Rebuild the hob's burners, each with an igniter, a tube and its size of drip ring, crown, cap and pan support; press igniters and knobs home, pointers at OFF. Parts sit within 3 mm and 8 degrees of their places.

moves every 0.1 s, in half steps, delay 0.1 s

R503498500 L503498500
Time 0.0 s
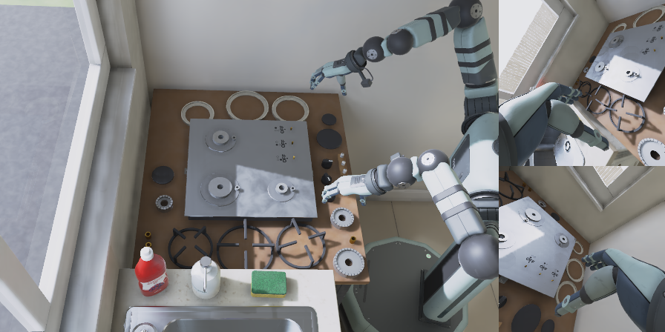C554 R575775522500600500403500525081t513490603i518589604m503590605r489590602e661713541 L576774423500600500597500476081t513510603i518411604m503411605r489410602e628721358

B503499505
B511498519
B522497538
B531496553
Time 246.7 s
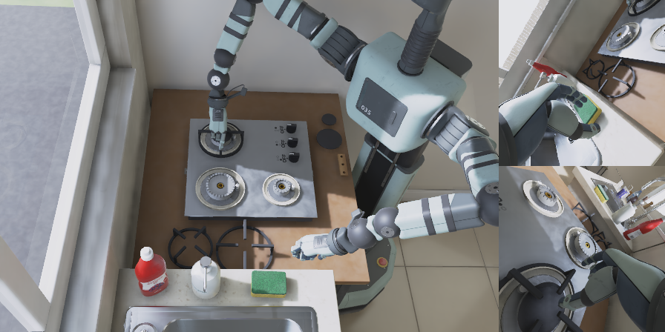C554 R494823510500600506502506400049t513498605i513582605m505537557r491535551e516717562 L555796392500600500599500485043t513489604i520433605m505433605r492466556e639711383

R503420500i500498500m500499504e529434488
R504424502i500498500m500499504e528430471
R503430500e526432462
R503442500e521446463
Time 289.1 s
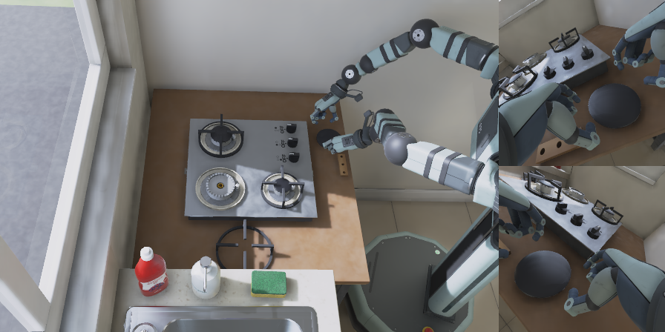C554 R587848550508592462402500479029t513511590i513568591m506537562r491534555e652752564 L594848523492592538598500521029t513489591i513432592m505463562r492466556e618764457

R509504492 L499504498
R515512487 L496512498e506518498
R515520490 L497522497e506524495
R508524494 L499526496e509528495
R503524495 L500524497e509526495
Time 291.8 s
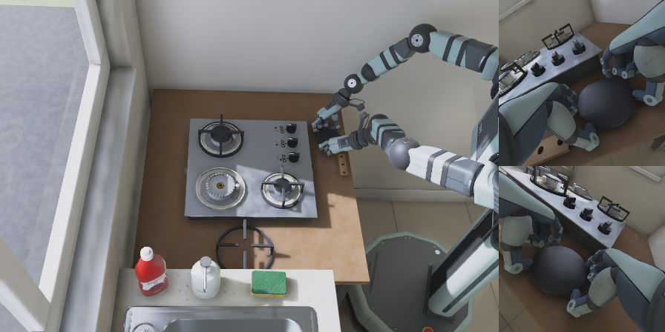C554 R590854545507592462402500480030t508512590i512571591m506537557r491535551e651756562 L592854527492592537598500520030t512489591i513432591m505463562r492466556e623771458

R507476484490498498500 L501470504513498502500i501505500
R509472482483498496500 L500462503520498504500
R507468484479498494500 L501458504522498505500
R507468484478498495500 L501458504522498505500i501505500
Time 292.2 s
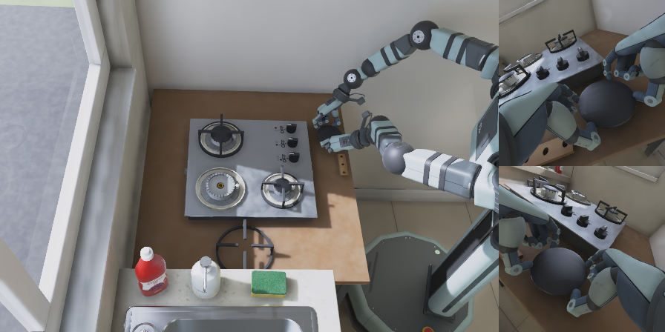C554 R590849545510588454402500480029t509513590i512572592m506537557r491535551e653754564 L593849527490588546598501520029t514490591i513432591m505463562r492466556e618770453

R505460485483498499500 L500454506517498501500t508499499
R505448485 L499442508
R506432479497502500500 L497428503506502500500t507498498
R509420471497510500500 L496414493503508500500
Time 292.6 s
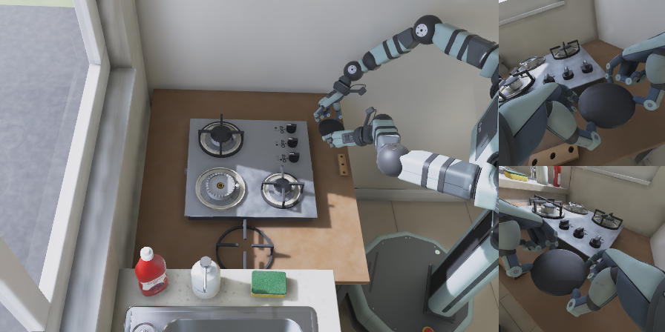C554 R590840545511584447402500480029t509513590i512572592m506537557r491535551e655751567 L593839527489584553598500519029t514490591i513433591m505463562r492466556e612766448

R511422451497516500500 L492416475502516499500t506498498
R511440430499522498500t506502500i500493499 L487436454502522499500
R510462410499524498500 L485460434502524499500i501504499
R510482397498524501500 L486480422502526499500t505500498
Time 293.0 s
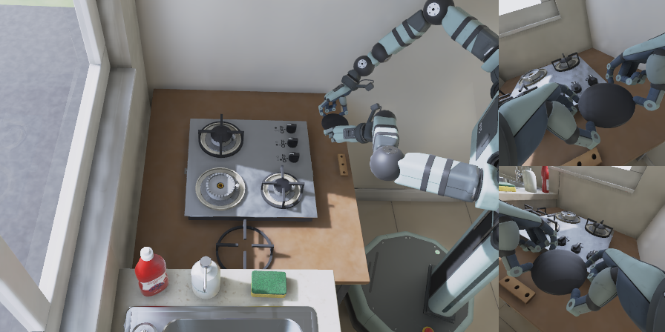C554 R591826537503584446400500495029t510513590i512572592m506537557r491535551e657733569 L591825518496584554600501506028t514488590i513432592m505463562r492466556e603756438

R508492401498520501500 L489490428502522499500t505500499
R505496417497512500500 L493492446503512497500
R505498441497504500500 L498494467t505501499
R504498465 L501494492502502499500t505501499
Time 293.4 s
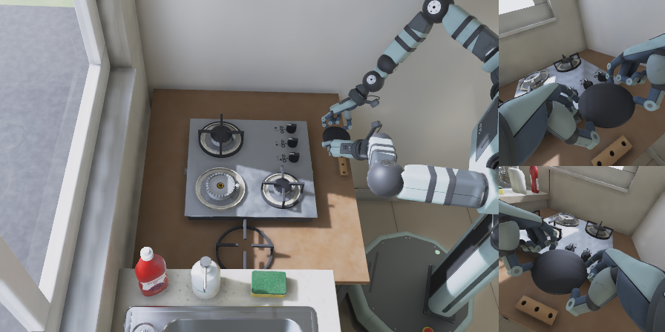C554 R591825521496584446400500508029t510513590i512572592m506537557r491535551e655729566 L589824503504584554600500493028t513488590i513433591m505463562r492466556e597746420

Lt505501499
hold
Lt505500499
Li500504500 B502499502
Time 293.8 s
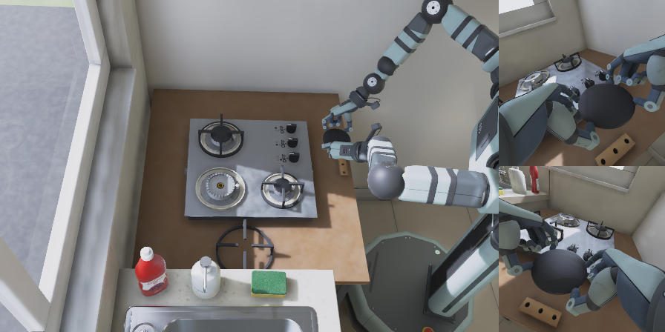C554 R591825520495584445400500508029t510513590i512572592m506537557r491535551e654729566 L589824502505584554600500492028t513489590i513433591m505463562r492466556e596745418

Lt504500499 B507498506
B516495512
B524493518
Li501503500 B532490524
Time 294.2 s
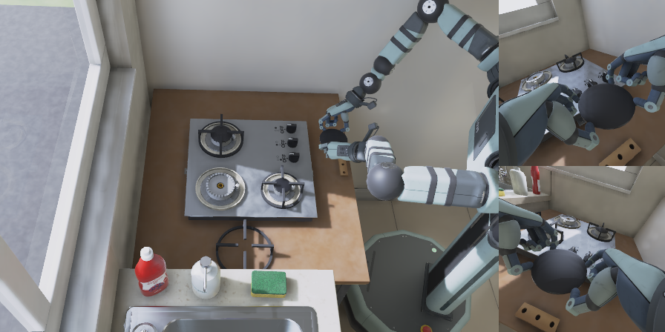C554 R587825520496584445400500506029t511513590i512572592m506537557r491535551e649730567 L584823501503584555600500494028t512489590i513433591m505463562r492466556e594745418

Lt505501499 B538489529
B545487533
B547486535
B550486538
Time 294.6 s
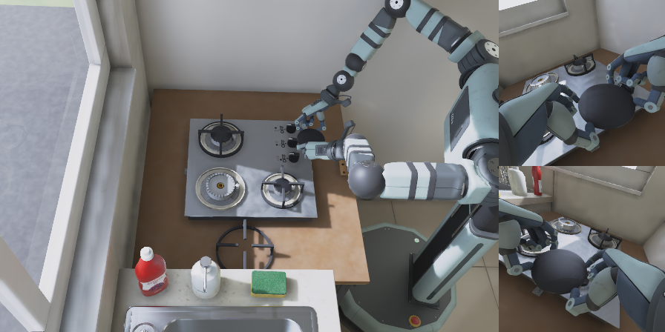C554 R566825519502584445400500497029t511513590i512572592m506537557r491535551e626730571 L565824501498584554600500503029t512489590i513432591m505463562r492466556e584745418

B552486540
B551486539
B549486537
B546487535
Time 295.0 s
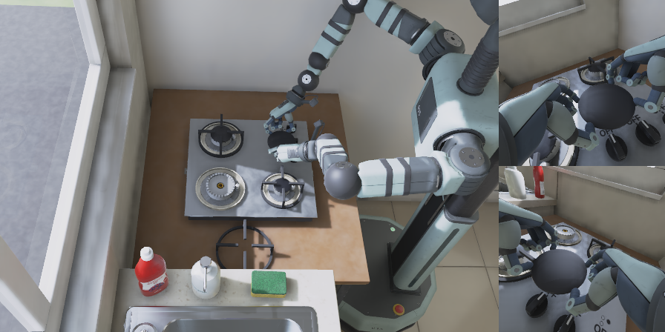C554 R540825515508584446401500485029t511513590i512572592m506537557r491535551e594730573 L541824496492584554599500515029t512489590i513433591m505463562r492466556e570745416

B541488531
B536489527
B530491523
B521494516
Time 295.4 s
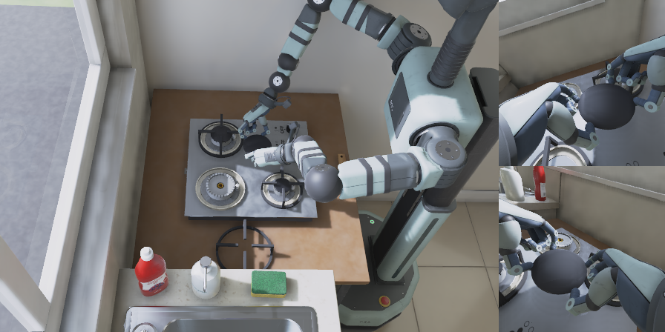C554 R520825510513584447403500476029t511513590i512572592m506537557r491535551e567729573 L523824492487584553597500524029t512489590i513432591m505463562r492466556e558745414

Lt506500499 B513496510
hold
hold
hold
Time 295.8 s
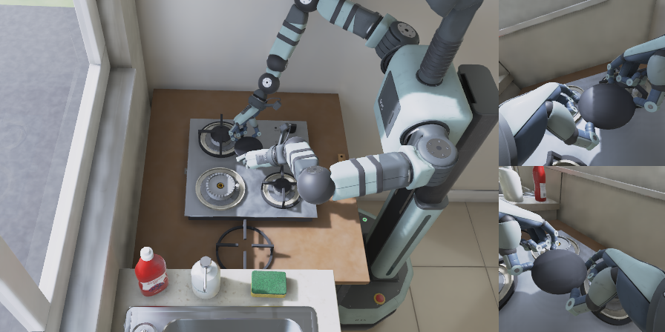C554 R515825508514584447403500474029t511513590i512572592m506537557r491535551e558729572 L518824490486584552597500526028t512489590i513432591m505463562r492466556e554745413

hold
hold
hold
hold
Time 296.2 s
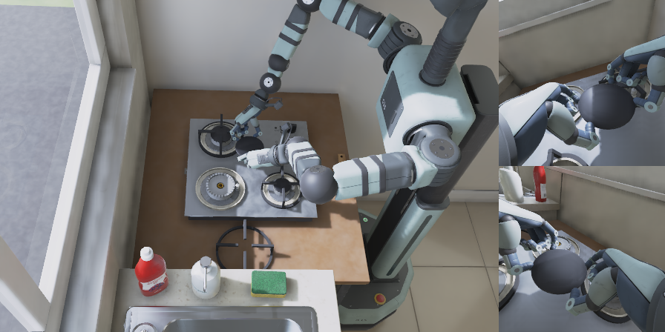C554 R515825508514584447403500474029t511513590i512572592m506537557r491535551e558729572 L519824490486584553597500526028t512489590i513432591m505463562r492466556e554745413

hold
R507496481 L500494506
R490496461 L484496487501496502500
R467498436500494500500 L463498463501494502500t506501500i501503500
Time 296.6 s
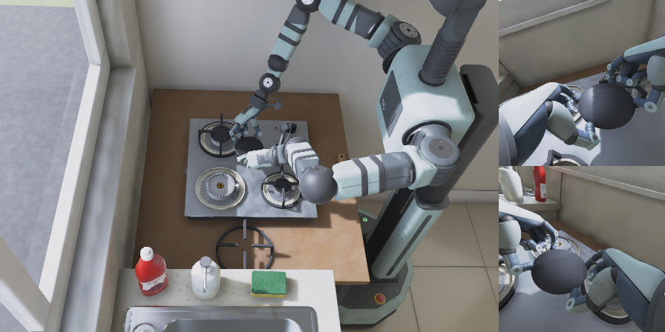C554 R515825508514584447403500474029t511513590i512572592m506537557r491535551e558730572 L518824489486584553597500526028t512489590i513432591m505463562r492466556e554745413

R447500413500490500500 L447498440503492500500
R440502402499488498500 L440500430503490500500
R436502397497486500500 L438500427503488500500
R441502403498488501500 L439500431501488502500
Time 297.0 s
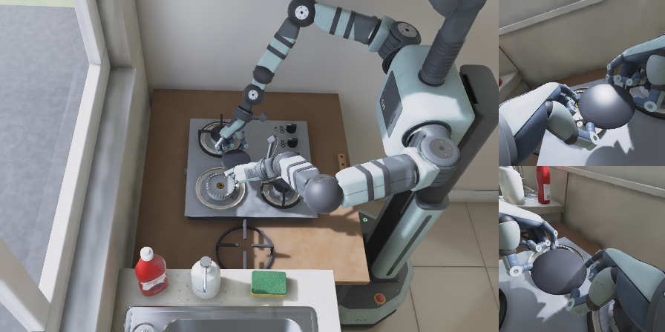C554 R502826493518584449405501468029t510512590i512571591m506537557r491535551e552733559 L507825474482584552595500532029t512489591i513432591m505463562r492466556e556743405

R454506418498492501500 L449504446501492502500
R471510438 L463508466501496502500e505514488
R489512459497496500500 L480510486
R502510477 L493506504t505500499
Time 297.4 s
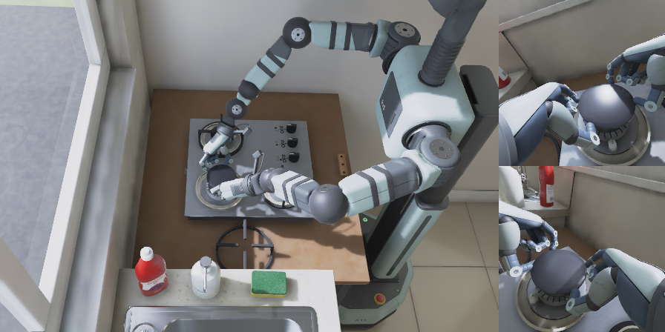C554 R491828480520584449407500464029t510512590i512571591m506537557r491535551e549742545 L497828462479584551593500537029t512490591i513433591m505463562r492466556e559743399

R508506485 L500502513i500502499
R511502488 L500500516t505499499
hold
hold
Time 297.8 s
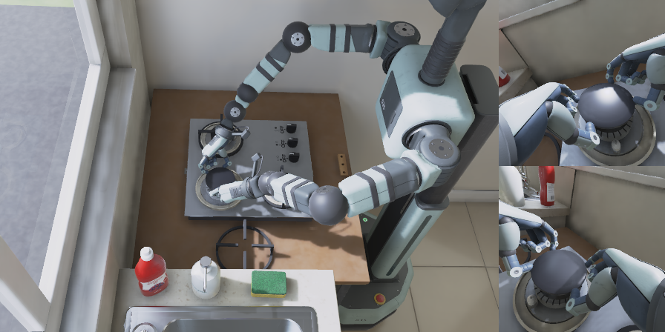C554 R491830479520584449407500463029t510512590i512571591m506537557r491535551e549744543 L497829461479584550593501537029t513489590i513432591m505463562r492466556e559745399

R510498487 Li501503500
hold
R511498488
R512502490 L500496516t505501500
R513506491 L501500517
R512510490 L501506517
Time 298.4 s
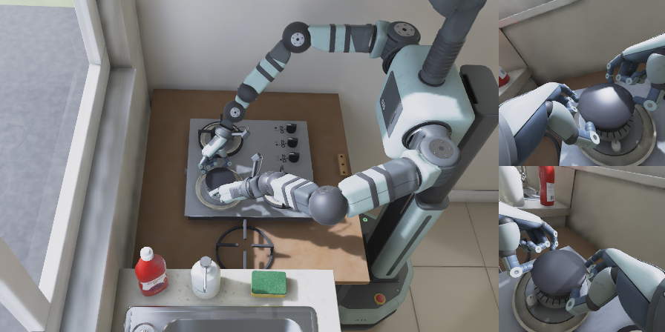C554 R491830479520584449407500463029t510512590i512571591m506537557r491535551e549745543 L497830461479584551593501537029t513489590i513432591m505463562r492466556e559745399

R511514488 L500510516i501503501
R511518488 L500514513
R511520488 L500516513t504500500
R510516487 L500514513
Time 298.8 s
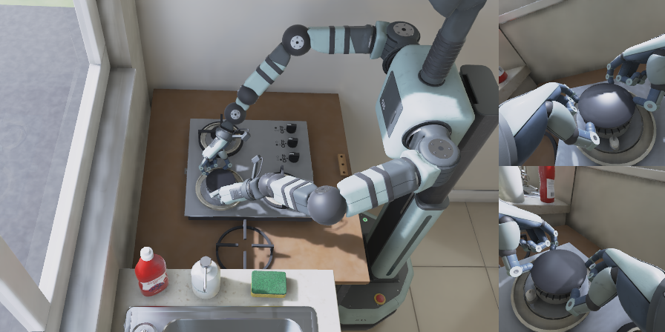C554 R491834480520584449407500463029t510512590i512571591m506537557r491535551e549748543 L498833462479584550593501537029t513489591i513432592m505463562r492466556e559747400

R510512487 L500508513i501503500
R510506487 L500502513
hold
L502498514
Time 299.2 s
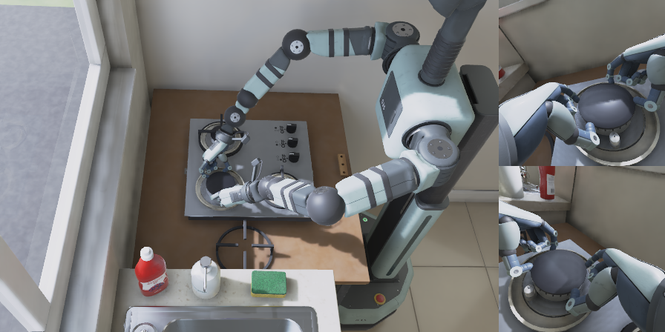C554 R491837480520584449407500463029t510512590i512571591m506537557r491535551e549751542 L497836462479584550593501537029t512489591i513432592m505463562r492466556e558749401

L500498513502500499500i501503499
R510500487
hold
R509500489t503502500i500495499 Lt504501500i500502500
R508502494t501501500i500498500 L502496509t504502500i501501500
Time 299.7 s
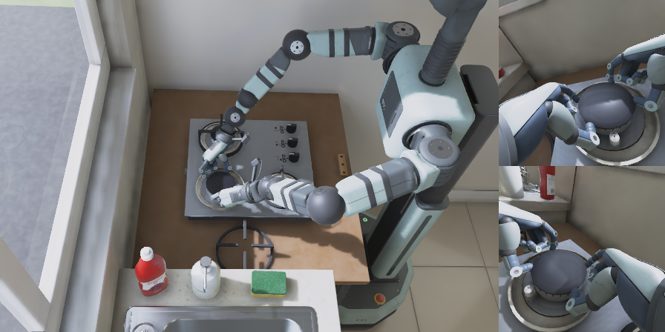C554 R491837480520584449407500463029t510512590i512571591m506537557r491535551e549751542 L498836462479584550593500538029t512489591i513432591m505463562r492466556e558749402

R506502500t500499500i500500501 L504496502
R502500506500500500500i500501501 L507496496t503502500i500500501
R499498511i500501501 L508496491
R499490514i500500501 L510488487t500501500i499499500
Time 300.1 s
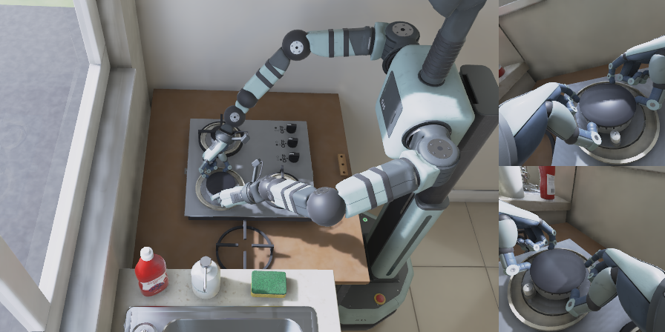C554 R491837481521584449407500462030t510512590i512572592m506537557r491535551e550751542 L498836461480583551593500537031t515491591i513432592m505463562r492466556e559749401

R497480515t500498500i500499500m500500501r500500501 L508480485t499500500i500498500
R497466518t501498501i500498499m500500503r500499503 L510466484t498500500
R494454521i500498499m500500504 L509454479i500499500
R494448521t502499500r500499503 L509450479
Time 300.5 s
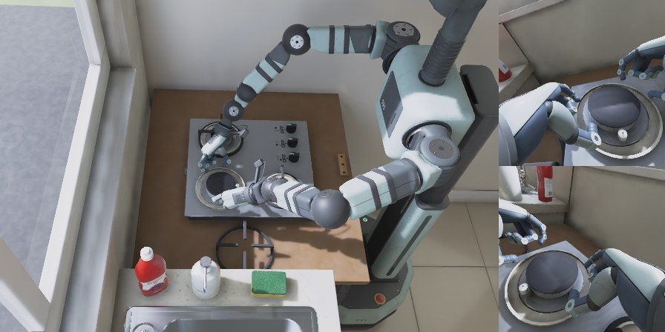C554 R490832484520584449407500463031t511510591i512571592m506536559r491534553e549748545 L500831458479584551593500537032t514491591i513431592m505463562r492466556e560746397

R497454518i500499500m499500502 L510456484t499500500
R499470511m499500502 L506472492
L503488497
Rm500500501
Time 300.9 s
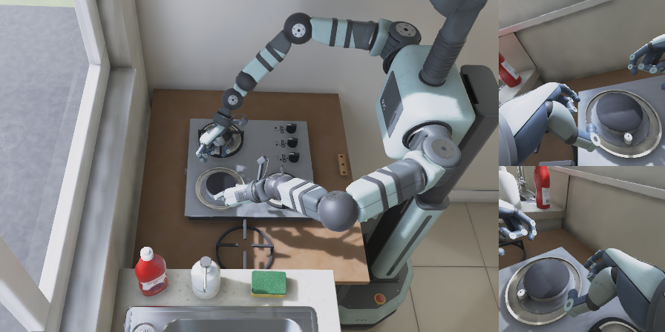C554 R489824487520584449407500463031t513510591i513570592m505536562r491534555e549740548 L501823455479583551593500537032t513491591i513431592m505463562r492466556e563739392

hold
hold
Rr500500501
L504498502
R503498503 L503500503
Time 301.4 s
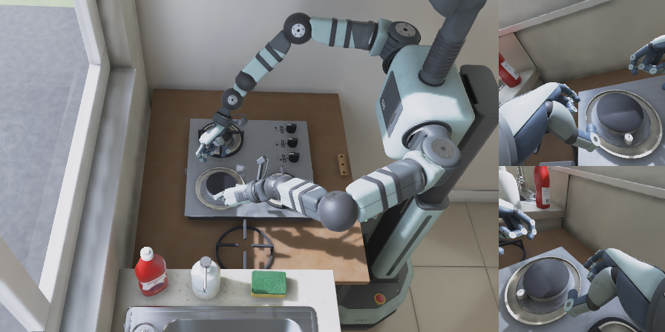C554 R489825487521584449407500463031t513510591i513570592m505536562r491534555e549740548 L501823455479584551593500537032t513491591i513431592m505463562r492466556e563739392

hold
hold
hold
hold
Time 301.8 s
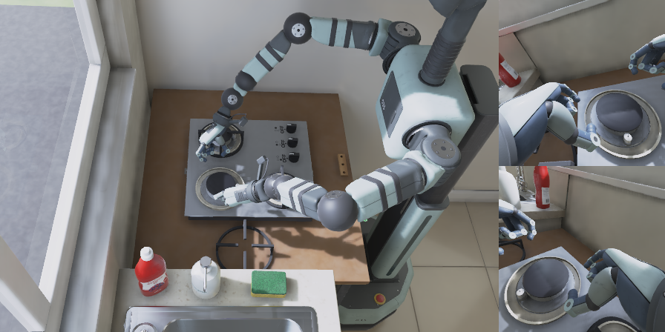C554 R489825487521584449407500463031t513510591i513570592m505536562r491534556e549740548 L501823455479584551593500537032t513491591i513431592m505463562r492466556e563739392

Lt500501503i499497504
Lt501506509i499491510
Lt501512512i500485512
Lt500517509i501487508
Lt500513505i501490503
Lt499508500
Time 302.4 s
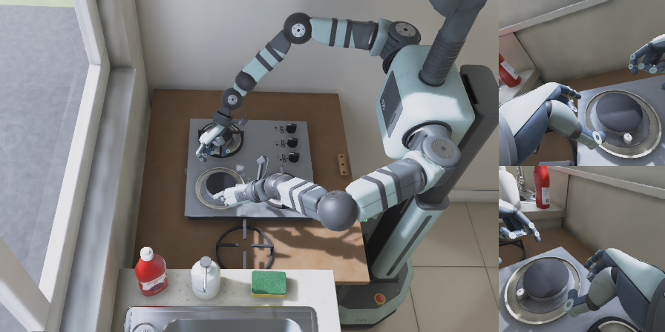C554 R489825487521584449407500463031t513510591i513570592m505536562r491534556e549740548 L501823455479584551593500537054t514505603i512414604m505463562r492466556e563739392

Lt499503500
hold
hold
R517492514504500502500 L503502476493504498500t500498501i500502501
R533486530512500505500 L501506449482512494500
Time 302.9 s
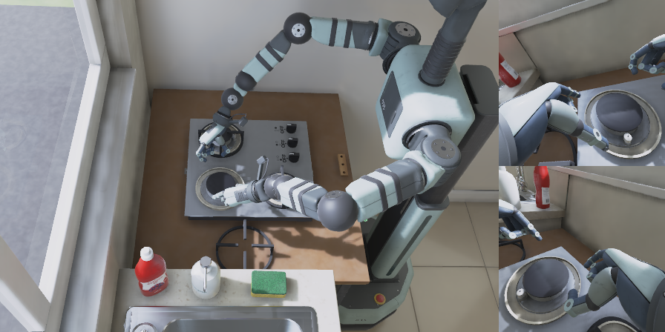C554 R489825487521584449407500463031t513510591i513570592m505536562r491534556e549740548 L501823455479584551593500537061t512510603i513411604m505463562r492466556e563739392

R548480544525500511500 L501508421463524490500e511474485
R562476555536500514500e516416518 L502512401447532487500
R571472565545500516500 L501518394440536488500
R575472570551500520500 L502524401443534491500
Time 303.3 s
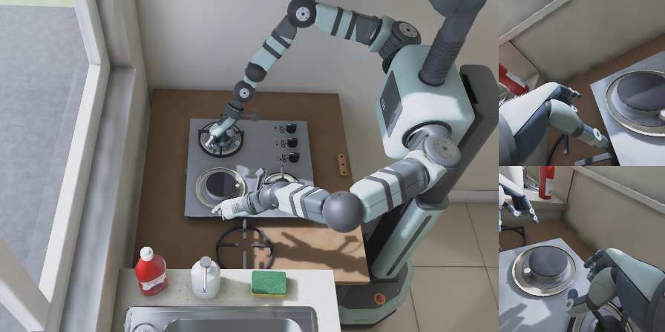C554 R498821497514592464407500463031t513510591i513570592m505536562r491534556e552726553 L501826438492595530598501522058t513508604i513413604m505463562r492466556e565734389

R570474567547498518500 L501532431459524495500
R563478559537498513500 L502538459477514498500
R548484544522500507500 L501530483
R532490531511500504500 L502516496
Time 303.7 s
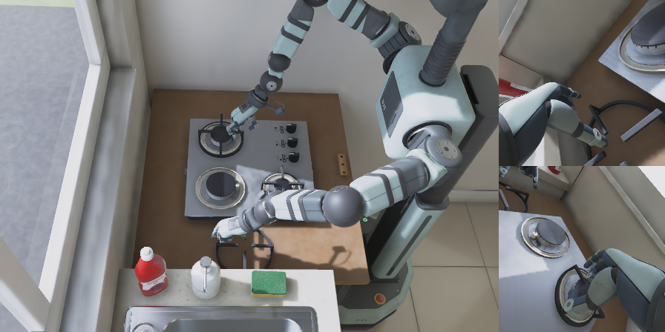C554 R512816511502600495407500462031t513510591i513570592m505536562r491534556e558708552 L502833422500600501600500503058t513508604i513413605m505463562r492466556e564733391

R517494517 L501508502
L503504503
hold
L501498502500500500500
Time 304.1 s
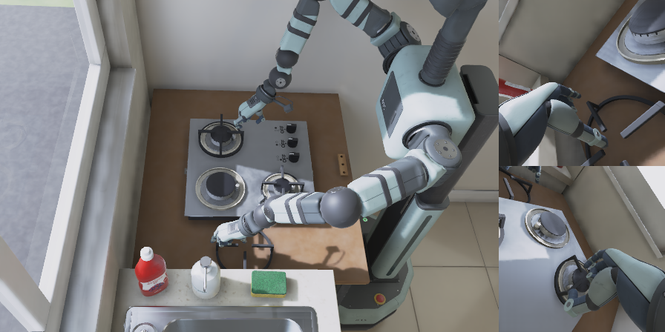C554 R516815516500600500407500462031t513510591i513570592m505536562r491534556e560705553 L502836421500600500600500503058t513508604i513413605m505463562r492466556e563734392

hold
L503498500
L503500500
L500512500500502500500
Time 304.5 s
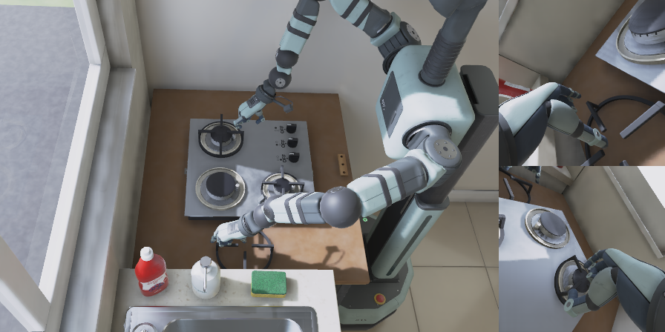C554 R516815515500600500407500462031t513510591i513570592m505536562r491534556e560705553 L502836421500600500600500503058t513508604i513413605m505463562r492466556e563734392

L497524500499504498500
L500528500
L503526500
L503514500
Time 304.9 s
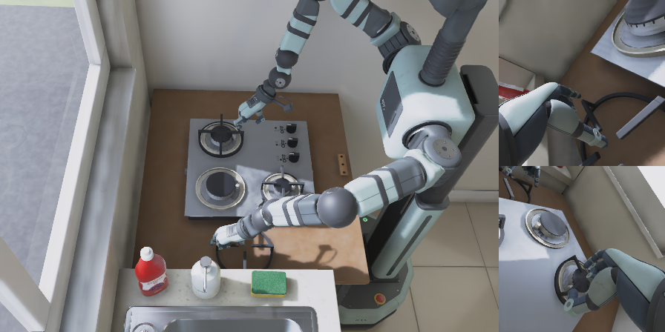C554 R516815515500600500407500462031t513510591i513570592m505536562r491534556e560705553 L501841421501600500600500501058t513508604i513413605m505463562r492466556e562737393

L503504500
hold
hold
Lt500497501i500502501
Lt500493501i500505501
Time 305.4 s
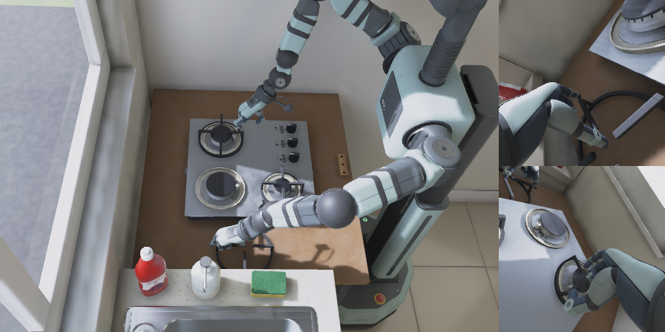C554 R516815515500600500407500462031t513510591i513570592m505536562r491534556e560705553 L501843421500600500600500501058t513508604i513413605m505463562r492466556e562739394

hold
Lt500496500i500505500
Lt500498500i500504500
Lt500497500i500504500
Li500505500
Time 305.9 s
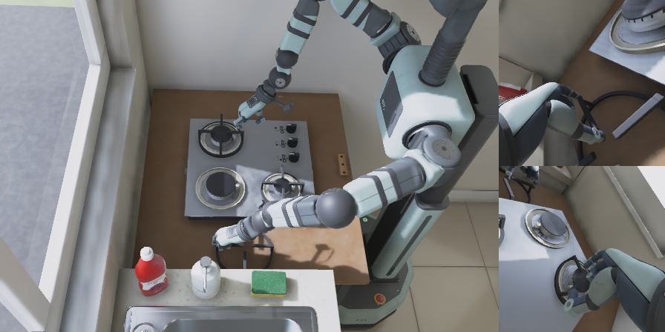C554 R516815515500600500407500462031t513510591i513570592m505536562r491534556e560705553 L501843421500600500600500501046t513500605i513421605m505463562r492466556e562739394

Li500499500
Lt500501500i500501500
Lt500490501i500511501m500500499r500500498
Lt501479500i501524500m500500497
Lt501470497i502531497r500500497
Lm500500497
Lm500500497r500500498
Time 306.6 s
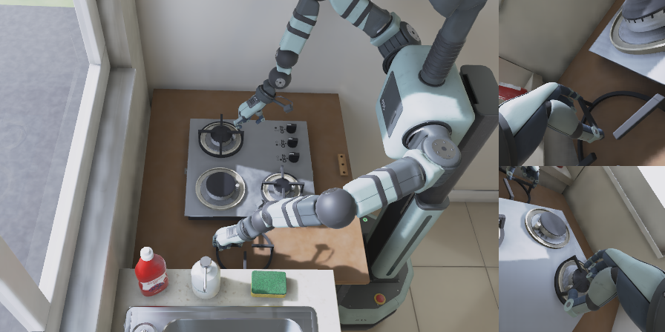C554 R516815515500600500407500462031t513510591i513570592m505536562r491534556e560705553 L501843421500600500600500501042t513498605i513423606m505463559r492466554e562739394

Lr500500498
Lm500500497r500500498
Lr500500498
L503496500
L503482500m500500498r500500498
L500464500
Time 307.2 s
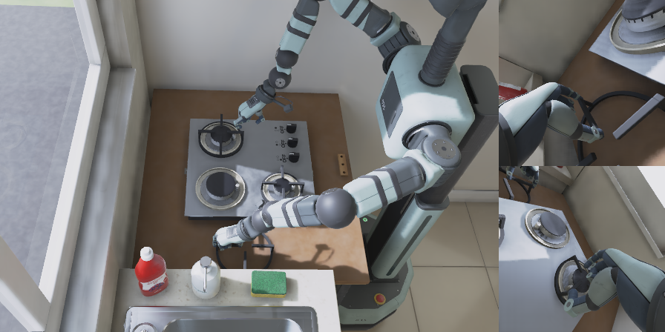C554 R516815515500600500407500462031t513510591i513570592m505536562r491534556e560705553 L501842421501600500600499501042t513498605i513423606m505463555r492466550e562739394

L498440501
L500422506m500499498r500499498e512454487
L492404525
L482400550
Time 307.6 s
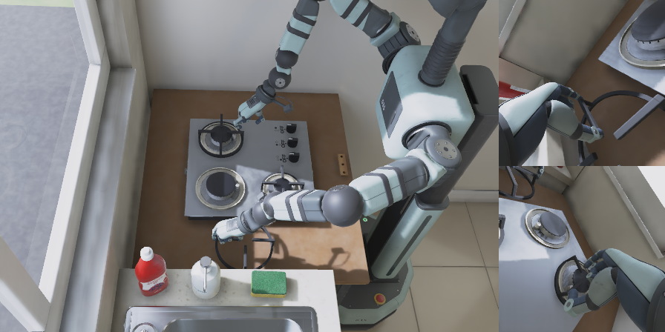C554 R516815515500600500407500462031t513510591i513570592m505536562r491534556e560705553 L501830421500600500600500501042t513498605i513423606m505462553r492466548e564731391

L468428585500498497500
L456466611r500499499
L450486624
L450492627500498497500
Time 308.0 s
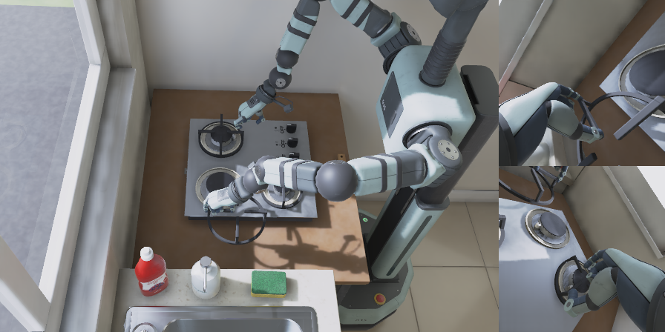C554 R516815515500600500407500462031t513510591i513570592m505536562r491534556e560705552 L492817440501600500600499502042t512498605i513424606m505462552r492465547e559724403

L454496618
L460496607
L469502584
L480506557
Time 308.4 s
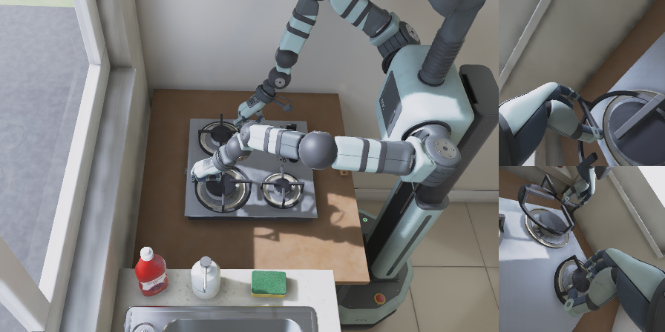C554 R516815516500600500407500462031t513510591i513570592m505536562r491534556e560705553 L482818465502600500600498503042t513498605i513424606m505462552r492464547e553729427

L491510526
L500508506
L503504497
L505500496
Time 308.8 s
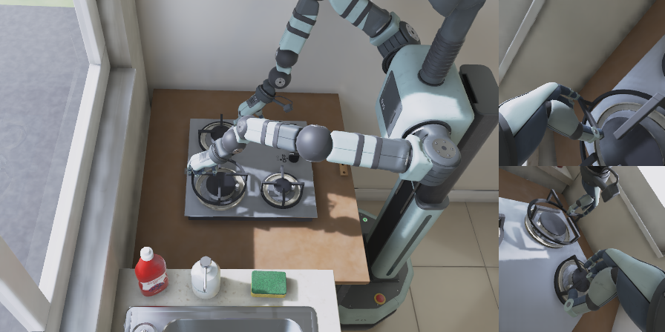C554 R516815516500600500407500462031t513510591i513570592m505536562r491534556e560705553 L480820470502600500600498503042t513498605i513424606m505462552r492464547e552734436

hold
hold
L502496499500500497500
hold
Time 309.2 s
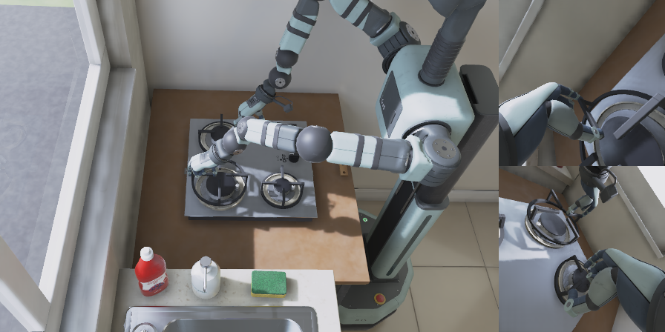C554 R516815516500600500407500462031t513510591i513570592m505536562r491534556e560705553 L480821470502600500600498503042t513498605i513424606m505462552r492464547e552735436

hold
hold
hold
L506494498
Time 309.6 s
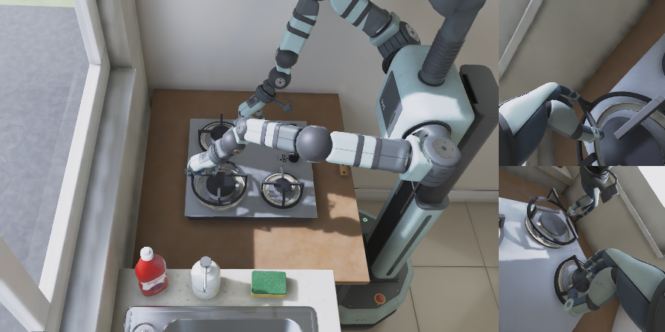C554 R516815516500600500407500462031t513510591i513570592m505536562r491534556e560705553 L480821470502600500600498503042t513498605i513424606m505462552r492464547e552735436

L506494495
hold
hold
hold
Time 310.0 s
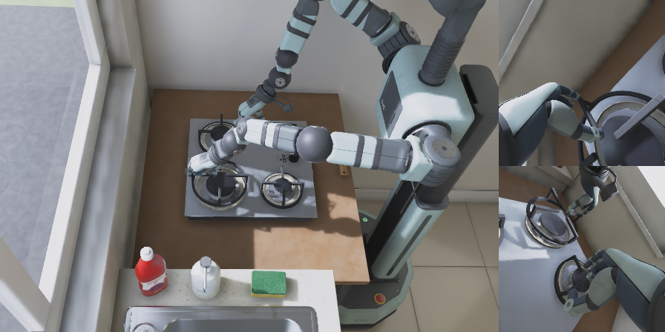C554 R516815516500600500407500462031t513510591i513570592m505536562r491534556e560705553 L480821470502600500600498503042t513498605i513424606m505462552r492464547e552735435

L506504500500500497500
L506512500499500496500
L506518500
L504518499
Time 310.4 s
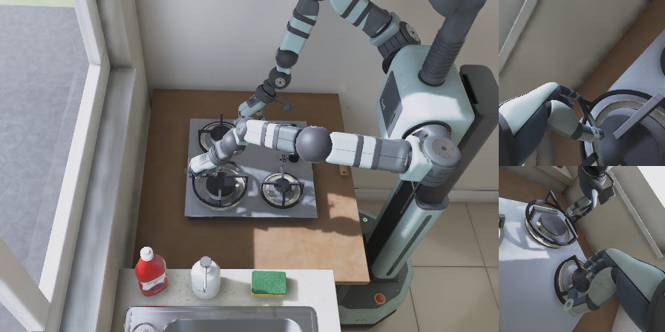C554 R516815516500600500407500462031t513510591i513570592m505536562r491534556e560705553 L480823470504600500600496503042t513498605i513424606m505462552r492464547e552736436

L504514499
L503508497
hold
L504498499
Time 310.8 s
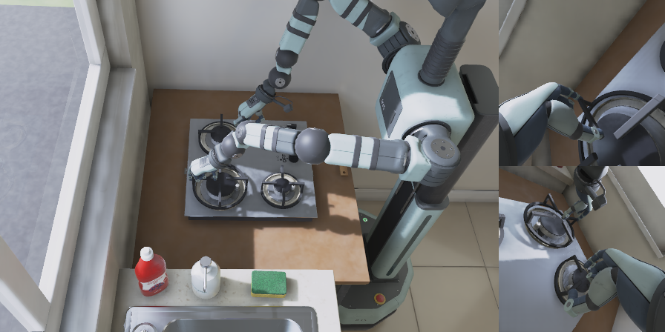C554 R516815516500600500407500462031t513510591i513570592m505536562r491534556e560705553 L480826470504600500600496503042t513498605i513424606m505462552r492464547e552739437

hold
hold
hold
hold
